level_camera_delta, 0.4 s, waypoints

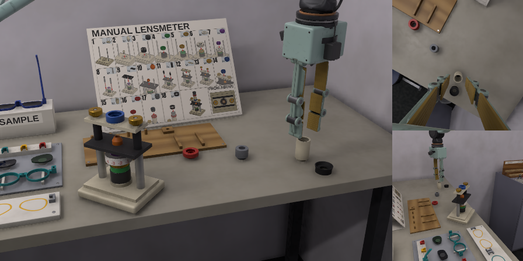R 255 449 997, -1 100 -1, 79 1 61, 53. Base. Camera 547, 0 42 91, 100 1 0

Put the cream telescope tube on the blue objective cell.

R500541502501500498500 B500500500
